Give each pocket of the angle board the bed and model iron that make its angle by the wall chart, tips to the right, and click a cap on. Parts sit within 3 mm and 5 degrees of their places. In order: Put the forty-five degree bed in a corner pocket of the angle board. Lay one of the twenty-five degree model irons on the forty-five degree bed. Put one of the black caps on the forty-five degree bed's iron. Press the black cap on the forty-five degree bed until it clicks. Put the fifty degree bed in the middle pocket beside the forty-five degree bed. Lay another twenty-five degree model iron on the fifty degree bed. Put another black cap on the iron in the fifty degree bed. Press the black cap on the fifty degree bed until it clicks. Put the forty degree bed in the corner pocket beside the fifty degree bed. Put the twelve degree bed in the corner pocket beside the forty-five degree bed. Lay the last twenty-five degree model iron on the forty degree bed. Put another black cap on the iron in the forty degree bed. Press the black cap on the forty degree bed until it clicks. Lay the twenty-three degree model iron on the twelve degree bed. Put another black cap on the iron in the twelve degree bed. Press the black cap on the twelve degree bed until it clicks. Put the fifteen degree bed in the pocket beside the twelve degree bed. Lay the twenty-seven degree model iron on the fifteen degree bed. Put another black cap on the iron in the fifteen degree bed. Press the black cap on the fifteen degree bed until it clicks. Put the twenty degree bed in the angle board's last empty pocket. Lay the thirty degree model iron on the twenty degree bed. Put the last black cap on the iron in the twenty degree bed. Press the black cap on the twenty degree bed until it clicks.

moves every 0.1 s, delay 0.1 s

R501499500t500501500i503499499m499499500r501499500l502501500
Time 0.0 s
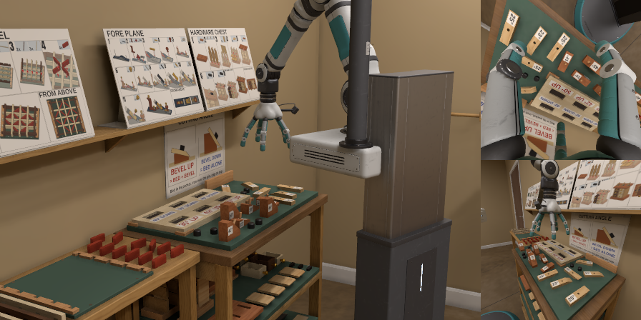C512 R525599780500600500424500434158t500410647i585472647m553573647r447573647l415472647e570467720

Rt500503500i513496493m497495501r503495501l505502501
Rt500526507i514496492m490486505r510486505l516505505
Rt500527507i513496493m490486505r510486505l516505505
Rt500524505i512496492m490486504r510486504l516505504
Rt500512501i511496492m490486503r510486503l517505503
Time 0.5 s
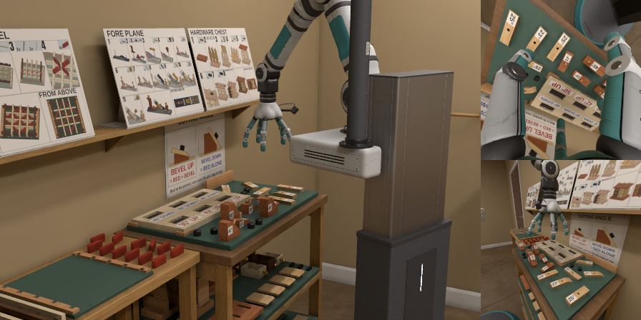C512 R525599780500600500424500435134t500429652i598468640m546563650r454563650l426476650e570467720

Rt500507500m490486502r510486502l517505502
Rt500507499i507498493m490486501r510486501l517506501
Rt500507499m490486500r510486500l517506500
Rt500507499m490486499r510486499l516506499
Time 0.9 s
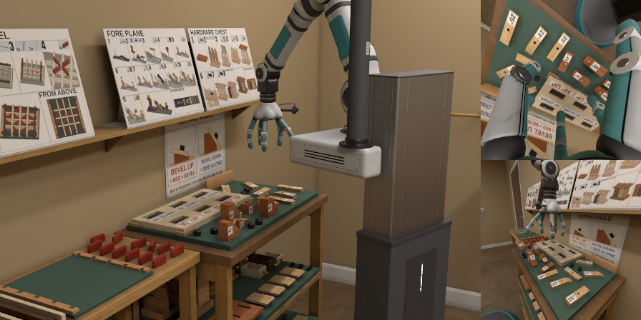C512 R525599780500600500424500435099t500443653i609465632m534547653r466547653l445482653e570467720

Rt500507498m490486498r510486498l516505498
Rt500508497m490486497r510486497l516505497
Rt500508496m491487496r509487496l516505496
Rt500509495m493490496r507490496l516505495
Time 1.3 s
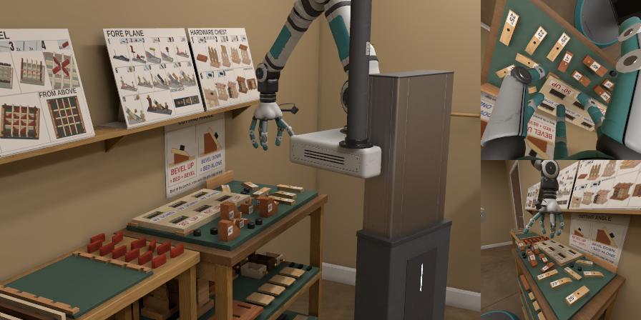C512 R525599780500600500424500435067t500452651i610465631m523531652r477531652l464488652e570467720

Rt500506497m495493496r505493496l515505494
R502499499l515505494
R503499499m498498499r502498499l514505493
Rl514504492
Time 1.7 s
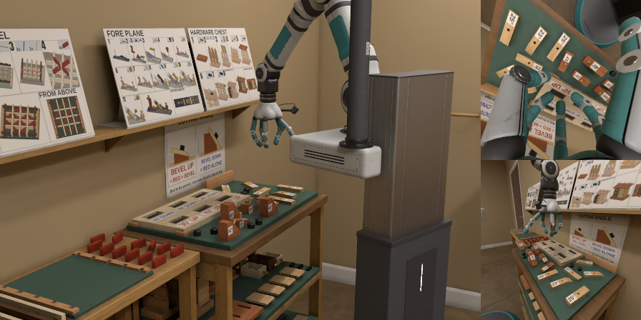C512 R525599780500600500424500435044t500461647i610465631m515521647r485521647l482494645e570467720

Rl513504491
Rl513504491
Rl512504490
Rl511504490 B500499500
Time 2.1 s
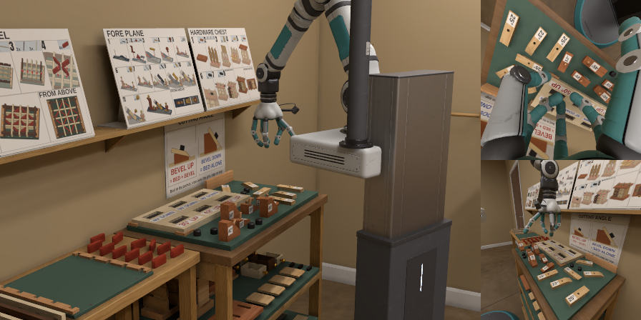C512 R525599780500600500424500435043t500461647i610465631m514520647r486520647l497499636e570467720

Rl511504489 B502493500
Rl510503488 B505482500
Rl510503488 B508470501
Rl509503488 B511459501
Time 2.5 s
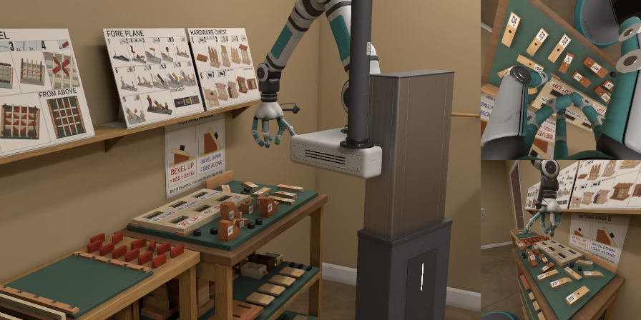C512 R526598782501600500424501434043t500461647i610465631m514520647r486520647l510504624e572467723

Rl508503487 B514450500
Rl505502490 B516443500
Rl503501492 B516439501
Rl501500494 B517437501
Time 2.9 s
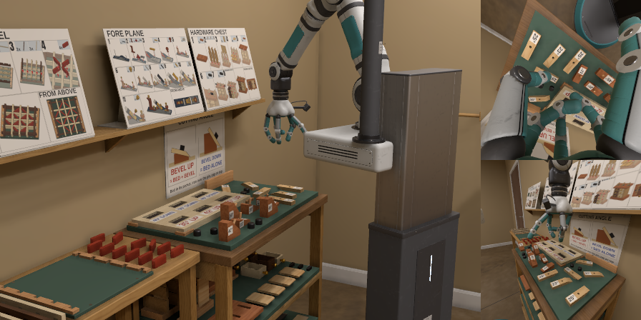C512 R539599801500600500424500434043t500461647i610465631m514520647r486520647l520507609e584467741

Rl501500494 B517438501
Rl500500495 B516441501
Rl500500495 B514446501
Rl500500495 B513453500
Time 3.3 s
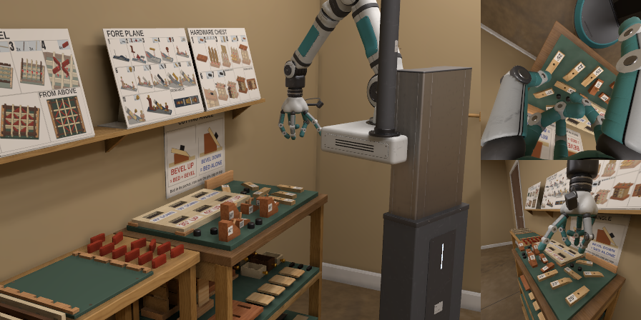C512 R554599823500600500425500434043t500461647i610465631m514520647r486520647l521507602e599467763

Rl499500495 B510463500
Rl499500495 B507474500
Rl499500495 B504486501
R499498497
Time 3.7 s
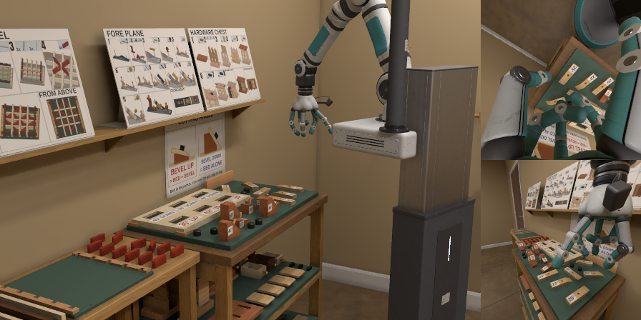C512 R563599838500600500425500434043t500461647i610465631m514520647r486520647l520507596e609467777

hold
hold
hold
hold
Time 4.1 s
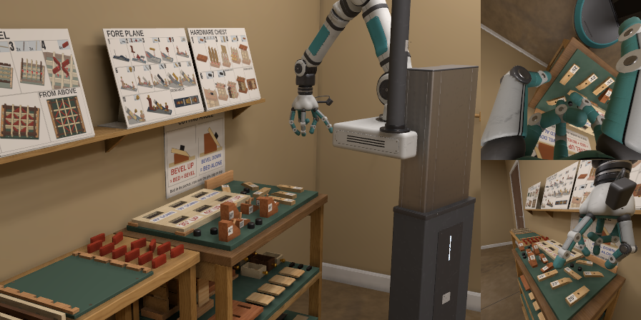C512 R563598837500600500425500434043t500461647i610465631m514520647r486520647l520507593e609467778

hold
hold
hold
R499496494499502501500
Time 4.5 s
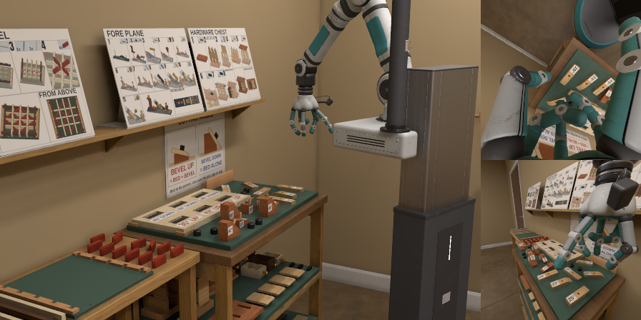C512 R563598838500600500425500434043t500461647i610465631m514520647r486520647l520507593e609467778

R495493487498504502500
R491489477496508503500
R488486468493513504500
R484484460491517505500
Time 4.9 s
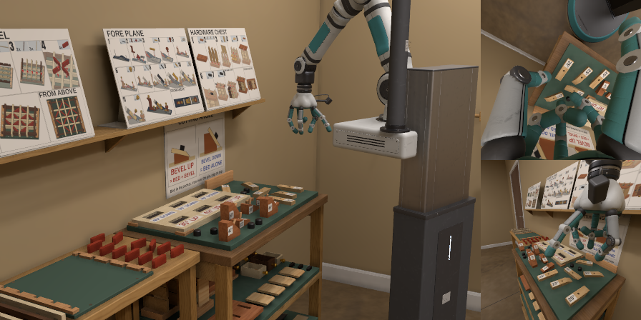C512 R560595831497600496419495441043t500461647i610465631m514520647r486520647l520507593e610466775

R481483456489519505500
R481482454487519505500
R480481454487519505500
R480482453486519504500
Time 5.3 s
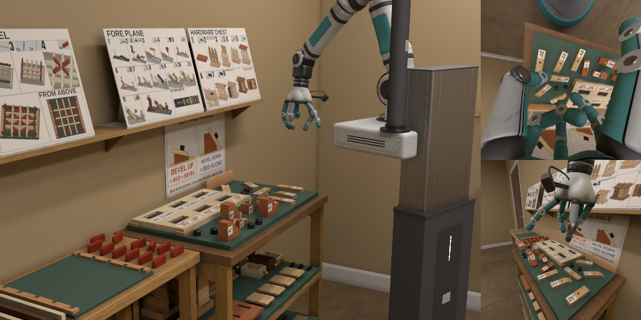C512 R552588812487598482407482467043t500461647i610465631m514520647r486520647l520507593e614462767

R481482453485519503500
R481482453485519502500
R480482453485519502500
R480482453484518501500
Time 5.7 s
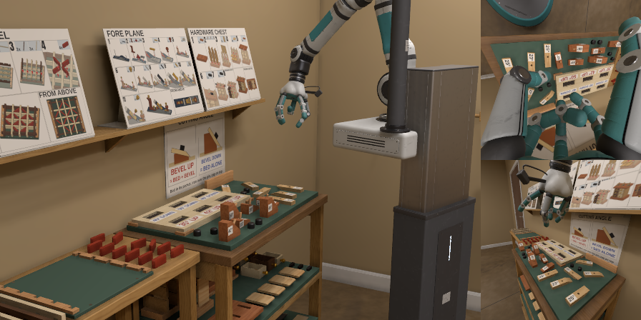C512 R542581791477592469403476499043t500461647i610465631m514520647r486520647l520507593e618460760

R481482454483518501500
R481482454483517500500
R481482454483516499500
R481483455483515499500
